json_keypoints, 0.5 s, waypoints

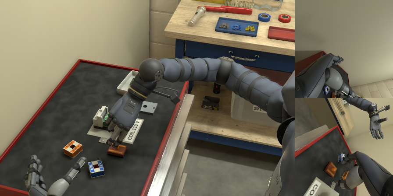R 578 -107 71, 46 1 -89, -2 100 0, 51, tips 15 14 125, 24 80 125, 6 80 125, -10 40 66, -21 39 59. L 592 193 254, 12 -98 16, -97 -8 21, 96, tips 15 12 123, 21 -106 124, 4 -106 125, -13 -107 122, -28 -104 102. Camera 217 728 918, 24 -75 -61, -95 -30 0
{"right": {"points": [522.5, -107.4, 177.4, 578.5, -142.4, 71.0, 577.1, -71.0, 70.9], "thumb": [15.1, 13.6, 124.5], "index": [23.9, 80.0, 125.3], "middle": [6.1, 80.1, 125.3], "ring": [-9.8, 39.8, 65.7], "little": [-21.4, 38.8, 59.4]}, "left": {"points": [577.9, 310.2, 234.8, 535.7, 187.8, 266.5, 648.6, 197.4, 241.7], "thumb": [15.0, 12.0, 123.1], "index": [21.1, -105.6, 124.2], "middle": [4.0, -106.2, 125.3], "ring": [-12.6, -106.9, 121.5], "little": [-28.1, -104.4, 102.2]}}

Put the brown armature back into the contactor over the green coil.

{"right": {"points": [519.2, -102.5, 167.0, 575.0, -137.6, 60.5, 573.5, -65.6, 60.4], "thumb": [15.1, 13.0, 124.4], "index": [23.8, 81.1, 125.3], "middle": [6.3, 80.7, 125.3], "ring": [-9.9, 40.3, 65.7], "little": [-21.0, 39.0, 58.7]}, "left": {"points": [577.9, 309.9, 235.1, 535.7, 187.5, 266.8, 648.6, 197.1, 242.0]}}
